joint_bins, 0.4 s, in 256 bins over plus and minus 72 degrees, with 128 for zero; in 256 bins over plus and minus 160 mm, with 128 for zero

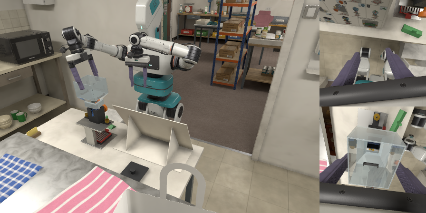R joints 115 17 -91 48 -62 102 -53, 562 -105 364, -3 26 -97, -100 -1 3, 109. L joints 117 27 -85 104 -62 100 96, 369 79 318, 0 0 -100, 27 -96 0, 66. Torso joints 318. Base. Camera 1348 706 810, -78 -39 -48, -45 89 0

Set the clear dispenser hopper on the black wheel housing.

125 126 129 117 130 131 121 198 128 128 128 128 128 128 128 131 128 128 128 128
